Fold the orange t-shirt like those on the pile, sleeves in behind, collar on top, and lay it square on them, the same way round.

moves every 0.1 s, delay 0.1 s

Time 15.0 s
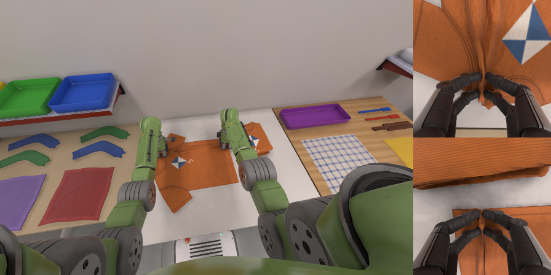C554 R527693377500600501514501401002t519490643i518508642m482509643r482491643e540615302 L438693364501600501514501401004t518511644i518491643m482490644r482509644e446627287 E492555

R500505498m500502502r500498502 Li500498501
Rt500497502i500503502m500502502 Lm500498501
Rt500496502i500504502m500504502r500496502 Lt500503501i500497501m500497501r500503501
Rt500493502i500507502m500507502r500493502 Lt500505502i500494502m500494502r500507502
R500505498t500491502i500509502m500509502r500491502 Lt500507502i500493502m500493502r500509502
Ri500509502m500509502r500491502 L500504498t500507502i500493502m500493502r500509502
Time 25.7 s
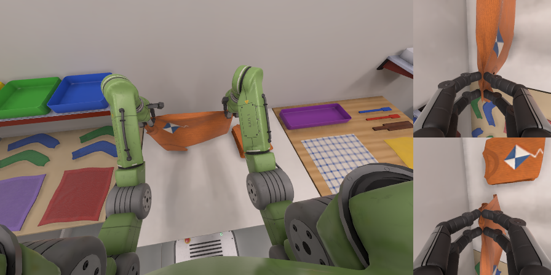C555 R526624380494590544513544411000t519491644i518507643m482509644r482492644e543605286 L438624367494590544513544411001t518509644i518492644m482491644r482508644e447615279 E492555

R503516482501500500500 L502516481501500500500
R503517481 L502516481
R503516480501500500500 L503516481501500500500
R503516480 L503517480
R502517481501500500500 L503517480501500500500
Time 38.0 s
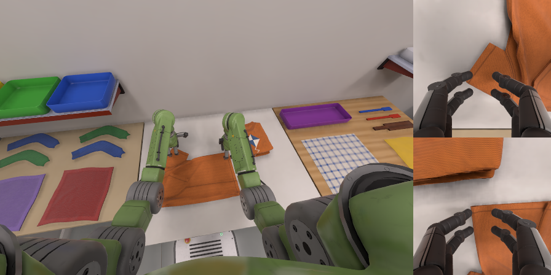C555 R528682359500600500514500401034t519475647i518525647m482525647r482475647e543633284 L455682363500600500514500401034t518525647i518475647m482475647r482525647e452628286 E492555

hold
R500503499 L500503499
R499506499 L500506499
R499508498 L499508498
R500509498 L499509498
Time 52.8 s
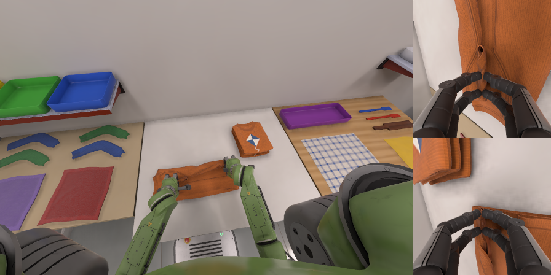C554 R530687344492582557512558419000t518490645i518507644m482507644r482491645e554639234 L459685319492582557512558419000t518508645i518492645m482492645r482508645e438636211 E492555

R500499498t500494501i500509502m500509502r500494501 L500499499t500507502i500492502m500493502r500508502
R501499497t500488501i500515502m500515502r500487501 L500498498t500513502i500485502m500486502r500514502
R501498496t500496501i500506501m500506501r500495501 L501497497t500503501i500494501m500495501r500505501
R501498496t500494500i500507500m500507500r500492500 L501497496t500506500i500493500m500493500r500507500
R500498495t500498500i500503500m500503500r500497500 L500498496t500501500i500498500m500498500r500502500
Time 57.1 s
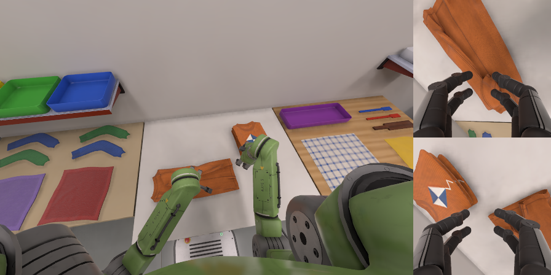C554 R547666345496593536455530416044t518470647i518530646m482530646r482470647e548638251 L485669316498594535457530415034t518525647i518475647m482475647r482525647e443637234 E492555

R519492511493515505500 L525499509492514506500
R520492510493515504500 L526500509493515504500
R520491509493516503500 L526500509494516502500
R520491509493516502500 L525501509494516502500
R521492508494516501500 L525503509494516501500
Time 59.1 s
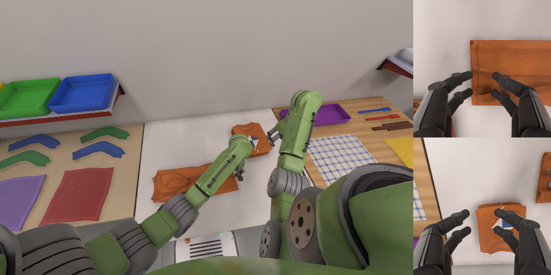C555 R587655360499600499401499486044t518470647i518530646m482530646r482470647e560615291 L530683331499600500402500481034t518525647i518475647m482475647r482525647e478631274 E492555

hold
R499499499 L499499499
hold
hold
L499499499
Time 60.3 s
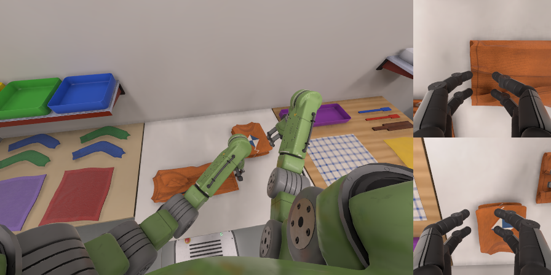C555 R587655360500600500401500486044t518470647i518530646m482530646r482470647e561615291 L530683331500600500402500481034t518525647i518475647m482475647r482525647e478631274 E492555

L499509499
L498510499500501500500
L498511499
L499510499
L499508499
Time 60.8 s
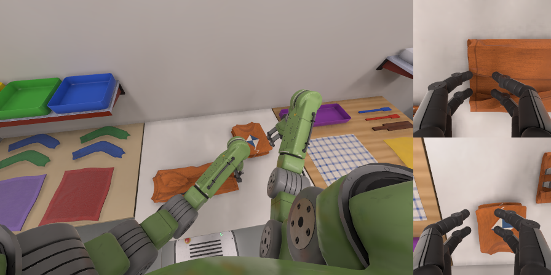C555 R587655360500600500401500486044t518470647i518530646m482530646r482470647e561615291 L530688331500600500402500482034t518525647i518475647m482475647r482525647e478632274 E492555

L499505499
L499502499
hold
hold
hold
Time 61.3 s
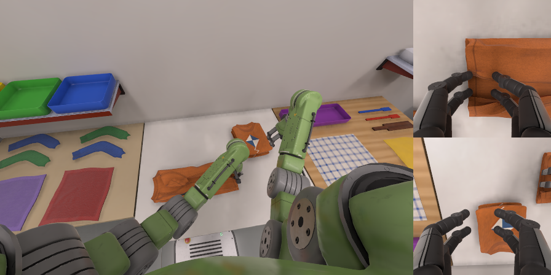C555 R587655360500600500401500486044t518470647i518530646m482530646r482470647e561615291 L530691331500600500402500482034t518525647i518475647m482475647r482525647e478633274 E492555

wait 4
L499500498
L499501498
hold
L499501499
hold
L499501499
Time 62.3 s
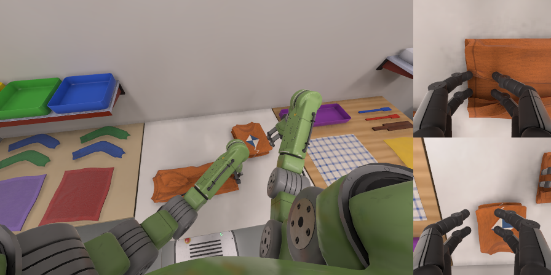C555 R587655360500600500401500486044t518470647i518530646m482530646r482470647e561615291 L530691330500600500402500482034t518525647i518475647m482475647r482525647e478633273 E492555

L500501499
L500501499
L499501499
L499502499i500499500
Lt500497499i500503499m500504499r500497499
Lt500493498i500510498m500511497r500491498
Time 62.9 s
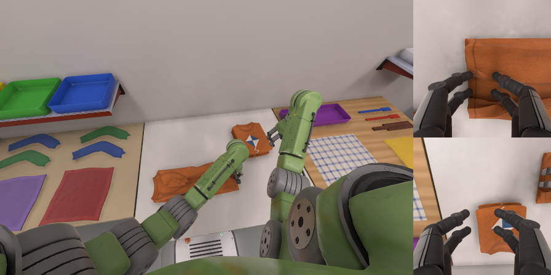C555 R587655360500600500401500486044t518470647i518530646m482530646r482470647e561615291 L530692331500600500402500482033t518525647i518476646m482475647r482525647e478633274 E492555

Lt500489497i500515496m500516495r500485496
Lt500489496i500515495m500515495r500485495
L499501499t500494498i500507498m500507498r500493498
L499501499t500498501i500501501m500500501r500500501
Lt500501502i500497503m500496503r500504503
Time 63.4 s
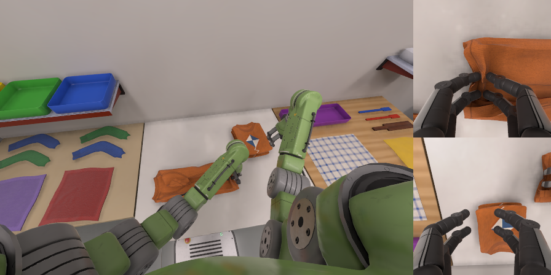C555 R587655360500600500401500486044t518470647i518530646m482530646r482470647e561615291 L530693331500600500402500482008t518514644i518490643m482491642r482510642e478633273 E492555

L499501499i500497502m500495502r500504502
Lt500502501i500497502m500496502r500504502
Lt500504501i500494501m500495501r500505501
Lt500506502i500492503m500493502r500506502
Lt500506501i500491502m500493501r500506501
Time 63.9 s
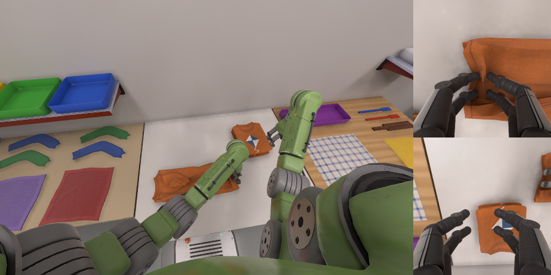C555 R587655360500600500401500486044t518470647i518530646m482530646r482470647e561615292 L530692331500600500402500482013t518515645i518487644m482485645r482516645e478633274 E492555

Lt500506501i500492502m500495501r500504501
Lt500505502i500492503r500503501
Lt500499500i500501500m500504499r500496499
Lt500492498i500511497m500513496r500487496
L498502498t500486495i500520492m500520492r500479492
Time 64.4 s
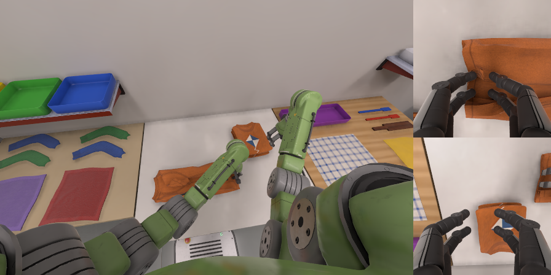C555 R587655360500600500401500486044t518470647i518530646m482530646r482470647e561615292 L530692331500600500402500482020t518519646i518483645m482482646r482518646e478633274 E492555

hold
Lt500490497i500513495m500512496r500488495
Lt500494499i500507499m500507499r500493498
L500501499t500497500i500503500m500503500r500497500
Lt500498500i500501500m500501500r500498500
L499502499t500498500i500500501m500499501r500500501
Lt500499500i500498501m500498501r500501501
Li500498501m500498501r500502501
Lt500501501i500496502m500496502r500504501
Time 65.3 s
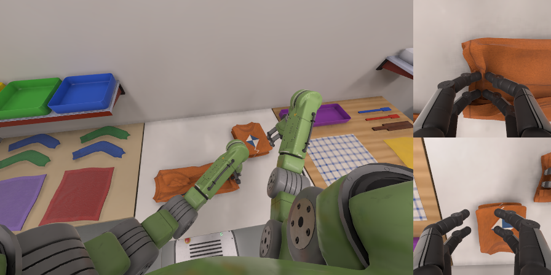C555 R587655360500600500401500486044t518470647i518530646m482530646r482470647e561615292 L530692331500600500402500482004t518512645i518491644m482490645r482509645e478633274 E492555

Li500497502m500498501r500501501
Lt500497499i500504499m500506498r500494498
Lt500492497i500511496m500513495r500487495
Li500512495m500513494r500487494
Lt500486494i500519491m500519490r500480490
Lt500482491i500523487m500524486r500475486
Lt500478488i500529481m500531481r500469480
L499501498t500477487i500531480m500532479r500468479
Lt500477487
L499502499m500532479
hold
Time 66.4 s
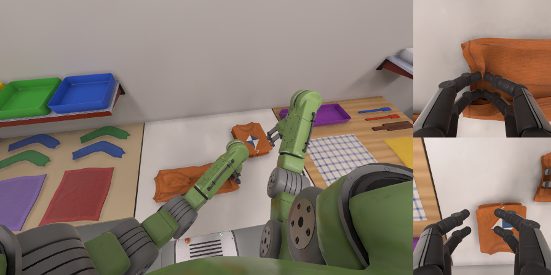C555 R587655360500600500401500486044t518470647i518530646m482530646r482470647e561615291 L530693331500600500402500482001t518510645i518493644m482492644r482507644e478633274 E492555

hold
Lr500467478
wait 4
L498496498
L497490498500500499500
L497485498500500498500
L496482498501499498500
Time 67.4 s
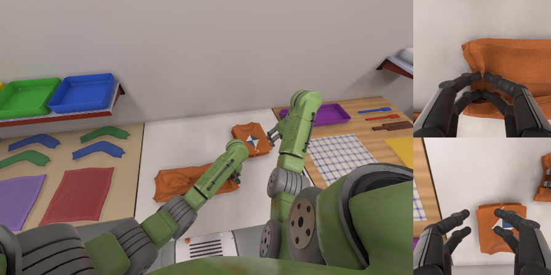C555 R587655360500600500401499486044t518470647i518530646m482530646r482470647e561615291 L529691330501600500402501482001t519510645i518493644m482492644r482507644e477633273 E492555

L495481498501499498500
L493481498500500498500
L492479498500500497500
L491479498500500497500i500532479
L489479498501500496500
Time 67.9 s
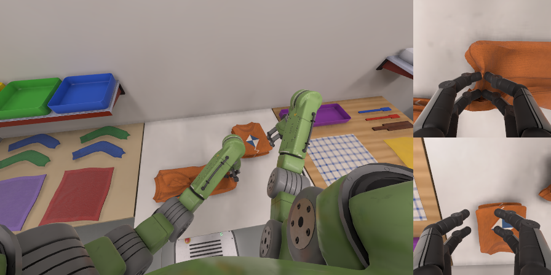C555 R587655360500600500401499486044t518470647i518530646m482530646r482470647e561615291 L527681330505600501402505481001t519510645i518493644m482492644r482507644e474633272 E492555

L487478497501500496500
L484478496500500495500e489504497
L482478496500500495500e488504497
L480480496501500495500
L480481496501500495500
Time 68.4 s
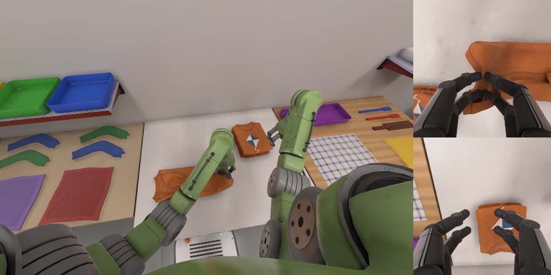C555 R587654360499600500401499485044t518470647i518530646m482530646r482470647e561614291 L520669329513599502403514481001t519510645i518493644m482492644r482507644e469633269 E492555

L478483496500500495500
L477483495500500495500
L476485495500500495500
L476487495500499494500
L475489495501499494500m500533479
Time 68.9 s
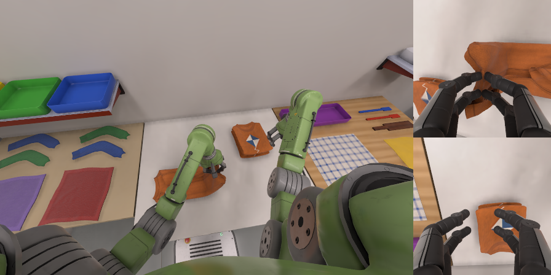C555 R587655360499600500401499486044t518470647i518530646m482530646r482470647e561614291 L509660327523597503405523481001t519510645i518493644m482492644r482507644e461633264 E492555

L476491495501500495500
L477493495500500496500
L477495495500500496500t500477487
L478496496501500496500
L479496496501500496500
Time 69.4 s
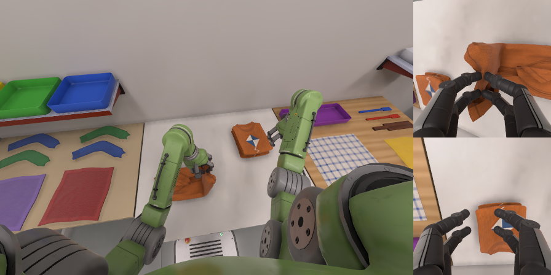C555 R588655360499600500401499486044t518470647i518530646m482530646r482470647e561614292 L497656325532595505407532481001t519509645i518493644m482492644r482507644e455633258 E492555

L480497496500500496500
L481498496500500496500
L483499496500500497500
L486499497501500498500
L491500498
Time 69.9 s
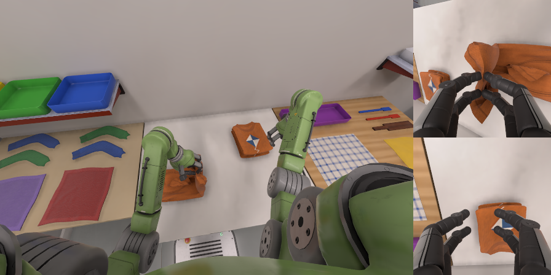C555 R588655360500600500401499486044t518470647i518530646m482530646r482470647e561615292 L487654323539592506410539481001t519509645i518493644m482492644r482507644e452633253 E492555

hold
hold
hold
L500499499
hold
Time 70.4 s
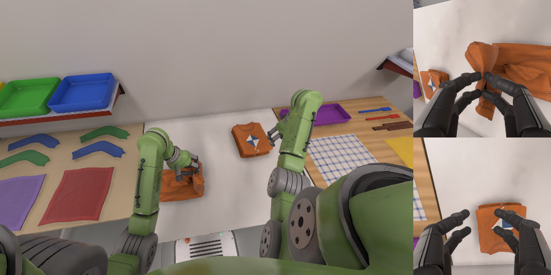C555 R588655360500600500401500486044t518470647i518530646m482530646r482470647e561615292 L485654323540592506410540481001t519509644i518493644m482492644r482507644e451633252 E492555

hold
hold
hold
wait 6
L494501498500500499500
L489502497500500498500
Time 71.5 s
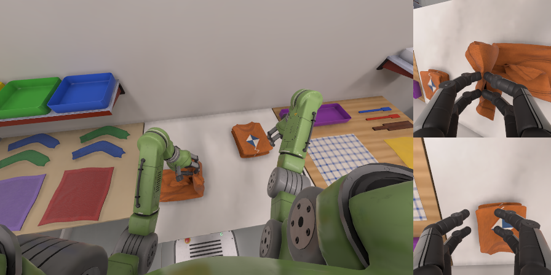C555 R588655360500600500401500486044t518470647i518530646m482530646r482470647e561615292 L485654323540592506410540481001t519509644i518493644m482492644r482507644e451633252 E492555

L485502497500500497500e497498493
L483503497500500497500
L482504496501500497500
L482506496501500497500
L481506496501500496500
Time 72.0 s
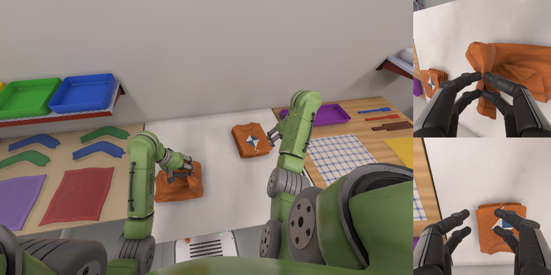C555 R588655360500600500401500485044t518470647i518530646m482530646r482470647e561615292 L478657322544590506412544482001t518509644i518493644m482492644r482507644e450634248 E492555

L480508496500500496500
L480509496500500497500
L480510496500501497500
L480511496501500497500
L480513496501500497500
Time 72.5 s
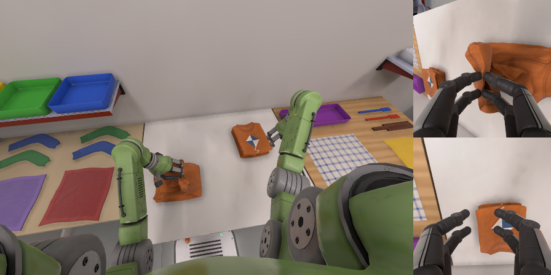C555 R588655360500600500401500486044t518470647i518530646m482530646r482470647e561615292 L468661320550586507415550482000t518509644i518493644m482492644r482507644e450635245 E492555

L481515496501500497500
L482516496500500497500
L483517496500500497500
L484517497500500497500
L485517497501500498500
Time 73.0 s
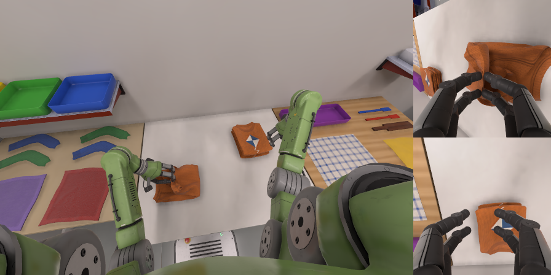C555 R588655360500600500401500486044t518470647i518530646m482530646r482470647e561615292 L459669319555583507419556483000t518509644i518493644m482492644r482507644e450637244 E492555

L486516497501500498500
L488515497501500498500
L489515498500500498500
L491515498
L492514498500499499500
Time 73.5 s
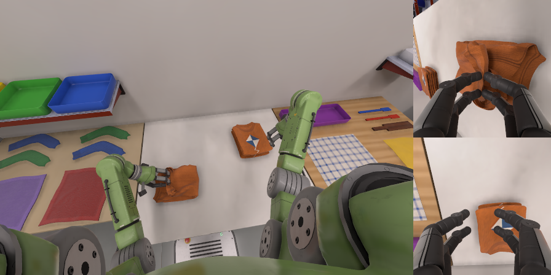C555 R588655360500600500401500486044t518470647i518530646m482530646r482470647e561615292 L452678318559580508421560484000t518509644i518493644m482492644r482507644e449639245 E492555

L493513498501499499500
L494510498501500499500
L497506498
hold
L500500499500500500500
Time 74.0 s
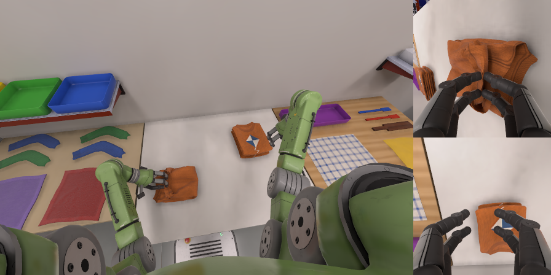C555 R588655360500600500401500486044t518470647i518530646m482530646r482470647e561615292 L449684317561579508423561484000t518509644i518493644m482492644r482507644e449641245 E492555

hold
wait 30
L497501499
L494503499
L494504499
L496503499i500532479m500532479r500468479
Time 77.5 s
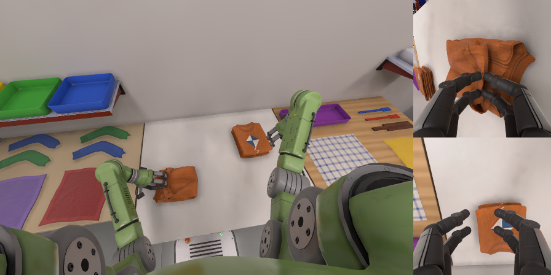C555 R588655360500600500401500486044t518470647i518530646m482530646r482470647e561615292 L448685317561579508423561484000t518509644i518493644m482492644r482507644e449641246 E492555

L498502499t500484492i500524486m500524486r500476486
Lt500497499i500506497m500507497r500494497
Lt500506502i500493502m500494502r500507502
Lt500507502i500491502m500491502r500509502
Lt500507501i500490502m500490502r500510502
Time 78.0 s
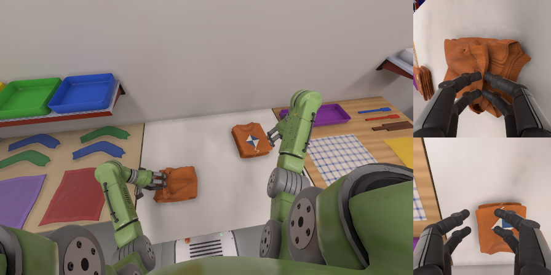C555 R588655360500600500401500486044t518470647i518530646m482530646r482470647e561615292 L447686317561579508423561484003t518511645i518492645m482492645r482508645e448641246 E492555

Lt500503500i500495501m500495501r500505501
Lt500500501i500499500
Lt500502500i500498500m500498500r500503500
L499499499500500501500
L499499498500500504500i500498500m500498500
L499499498499500507500t500504500i500496500m500496500r500504500
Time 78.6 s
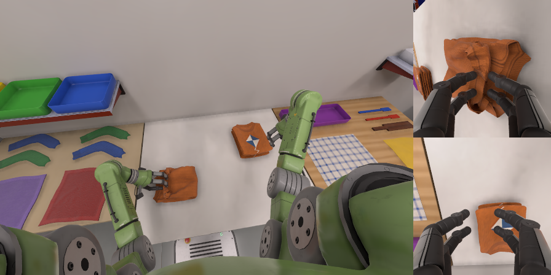C555 R588655360500600500401500486044t518470647i518530646m482530646r482470647e561615292 L447686317560579508422561484020t518518647i518482646m482482646r482518646e448641246 E492555

L500499499499500509500t500503500r500503500
L499499500499500511500t500505500i500494500m500494500r500505500
L498500499498500513500t500502500i500497500m500497500r500503500
L496500498498500514500t500503500i500496500m500496500r500504500
L494501498498500514500t500502500
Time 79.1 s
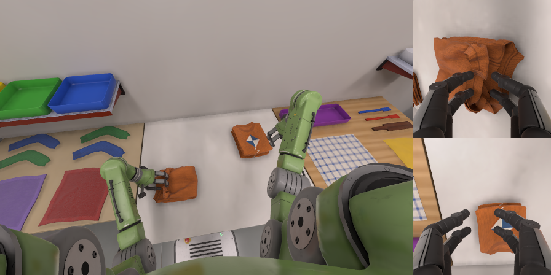C555 R588655360500600500401500486044t518470647i518530646m482530646r482470647e561615292 L446686317546589506413546482031t518524647i518477646m482476647r482523647e450641244 E492555

L493502498498500513500
L491502498499500512500
L489501498499500510500
L487500497499500507500
L485500497499500504500
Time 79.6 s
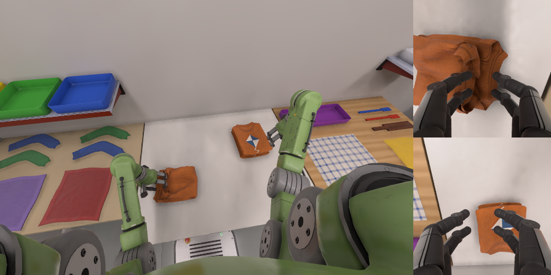C555 R588655360500600500401500486044t518470647i518530646m482530646r482470647e561615292 L441687316524597504405525481035t518526647i518474646m482474647r482526647e450642242 E492555

L484499497500500501500
L483494497501500497500
L483489497501500494500
L483484497501500492500
L485479497501500490500
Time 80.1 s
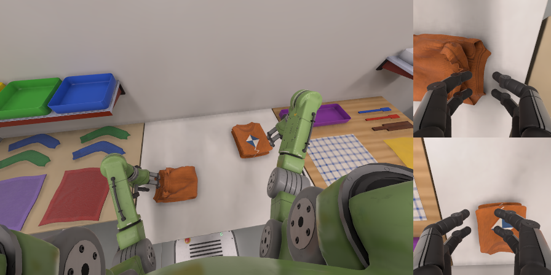C555 R588655360500600500401500486044t518470647i518530646m482530646r482470647e561615292 L433685315525597504405526481036t518526647i518474646m482474647r482526647e449641245 E492555

L487473497502500489500
L489472497502500489500
L494481498501500493500
hold
Le499491501
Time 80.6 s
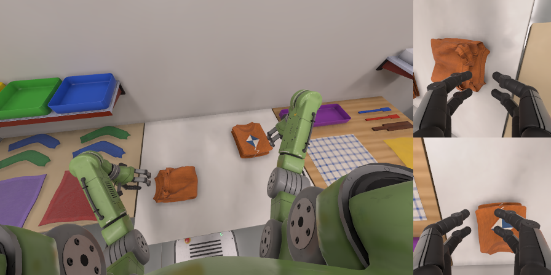C555 R588655360500600500401500486044t518470647i518530646m482530646r482470647e561615292 L427673314542591506411542482036t518526647i518474646m482474647r482526647e446632249 E492555

hold
L500499499500500500500
hold
Le499494501
hold
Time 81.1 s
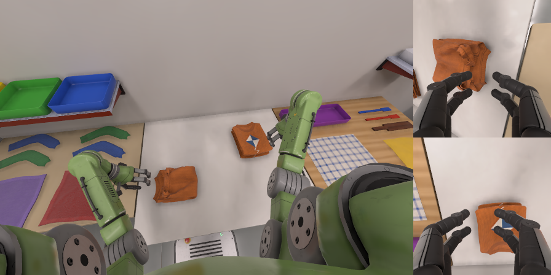C555 R588655360500600500401500486044t518470647i518530646m482530646r482470647e561615292 L427672314542590506411542482036t518526647i518474646m482474647r482526647e446631249 E492555

hold
R492500497t500503500i500497500m500497500r500503500 L500500499501503500500t500503500i500497500m500497500r500503500
R484501494500500501500t500505500i500495500m500495500r500505500e493500492 L501501500503506501500t500509500i500492500m500492500r500508500
R478503492500501502500t500505500r500505500e491500489 L501501500504508501500t500514500i500487500m500487500r500513500
R476503491t500505500i500495500m500495500r500505500 L501500499504510501500t500516500i500483500m500483500r500516500
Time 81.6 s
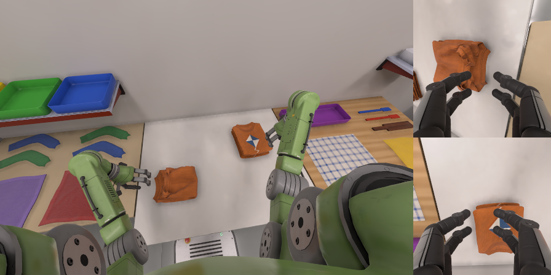C555 R584656359499600500401499486039t518473646i518528646m482528646r482473647e560615290 L427673314542591506410542487042t518529647i518471647m482471647r482529647e445630249 E492555

R475503491500500502500t500502499i500497499m500497499r500504499 L501500499504511501500t500517500i500482500m500482500r500518500
R474503491500500503500t500511497i500484495m500484495r500516495 L501500500504511501500
R472504490t500501500i500498500m500498500r500502500 L502500500505511501500
R470505489499500502500t500508498i500489497m500489497r500511497 L502500500505512501500
R469506488499500503500t500496502i500506503m500506503r500493503 L501500500505513501500
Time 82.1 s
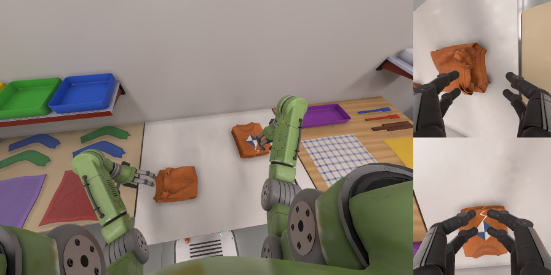C555 R571658355496600500401496486018t518482645i518516644m482516644r482485644e555618284 L428673315541591505409541507085t518551647i518450647m482450647r482550647e446631250 E492555

R468506488500500503500r500494502 L501500500506514502500
R466506488500501503500i500507502m500507502 L502501499506514502500
R465506487499501503500 L503501499506515501500
R464507487499500504500t500499500 L503500500506515501500
R464508486500500504500 L502500500507515502500
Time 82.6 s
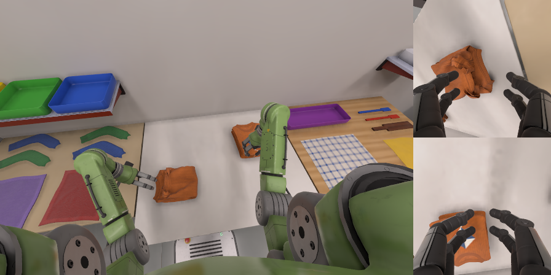C555 R553661349492600499401492487027t518479647i518522646m482522647r482479647e550622276 L429674315540592504413536534086t518551647i518449647m482449647r482551647e446632250 E492555

R464508486500500503500 L502500500507515502500
R464509485499500503500 L502500500507516502500
R464509485499501503500 L503500500506516501500
R463509485499501504500 L503501500506516501500
R464509486 L503501500506515502500
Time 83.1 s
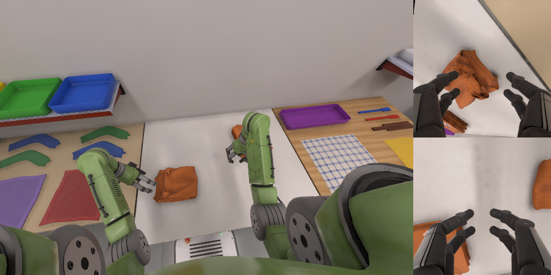C554 R534666342487599498402487488028t518478647i518522646m482522646r482478647e547627270 L431674316538592503426528562086t518551647i518449647m482449647r482551647e446633250 E492555

R465509486500500503500 L502500500507515502500
R466510485500500503500 L502500500507515501500
R466510485500500503500 L503500500506515501500
R468510486500500503500 L503501500506514502500
R469510486 L502501500506514502500
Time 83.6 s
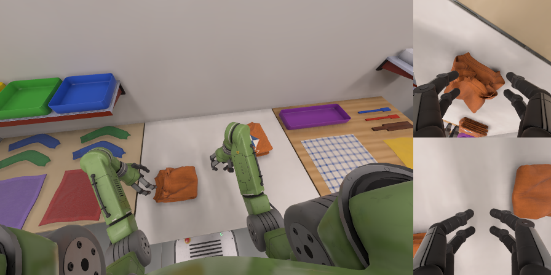C554 R515671334482598498402482489028t518478647i518522646m482522646r482478647e546634265 L432675316537593504446518582086t518551647i518449647m482449647r482551647e447635249 E492555

R470509487499501503500 L502500500505513501500
R472509487 L502500499505513501500
R474509488500500502500 L502500499505512501500
R475509488500500502500 L502500500505511501500
R477508488500500503500 L502500500504510501500
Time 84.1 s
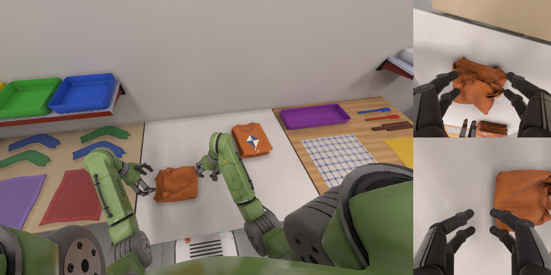C555 R499676327479598497403479489028t518478647i518522646m482522646r482478647e545638263 L433675316535594504468508594086t518551647i518449647m482449647r482551647e447636249 E492555

R479507489 L502500500504510501500
R481507490500500502500 L502500499504509501500
R484506492 L502500499504508501500
R491503494
R497501497500500501500
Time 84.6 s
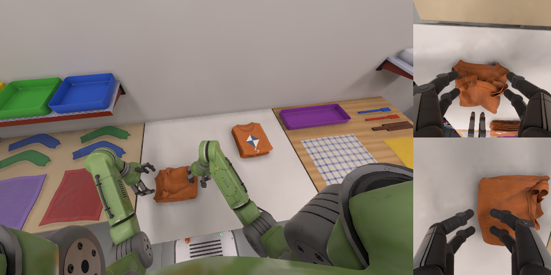C554 R488681322477597497403476490028t518478647i518522646m482522646r482478647e545640263 L433675317534594505484500599086t518551647i518449647m482449647r482551647e448638248 E492555

hold
hold
R501499500
hold
L501499499
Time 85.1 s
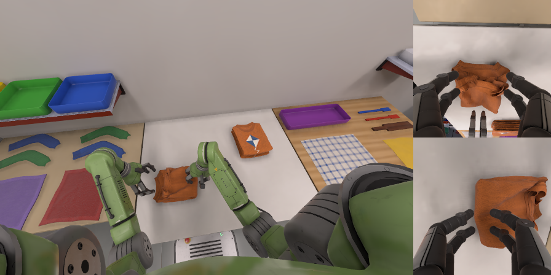C554 R487681322476597497404476490028t518478647i518522646m482522646r482478647e545640263 L433676317534594505485500599086t518551647i518449647m482449647r482551647e448638248 E492555

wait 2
R501502499 L501500499
R500505499
R500508499
R500509499
R500510499
